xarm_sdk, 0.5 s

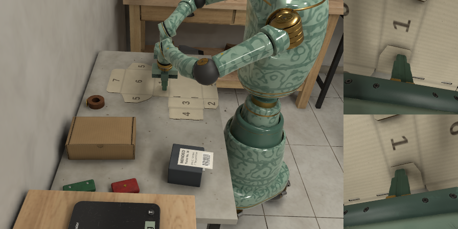R 487 -60 22, 1 14 -99, 100 -1 1, 0. L 486 68 21, -1 -14 -99, -100 0 1, 0. Base. Camera 476 1361 911, -2 -78 -63, -100 -1 5
right.set_servo_cartesian([487.3, -60.0, 22.2, 179.6, -8.2, 89.7])
right.set_gripper_position(0)
left.set_servo_cartesian([485.8, 68.2, 21.5, 179.4, -7.8, -89.9])
left.set_gripper_position(0)
base.move(0.0, 0.0, 0.0)

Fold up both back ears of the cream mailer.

right.set_servo_cartesian([478.7, -106.6, 64.3, 179.6, -2.2, 89.8])
right.set_gripper_position(2)
left.set_servo_cartesian([479.9, 112.1, 65.7, 179.9, -1.8, -89.9])
left.set_gripper_position(2)
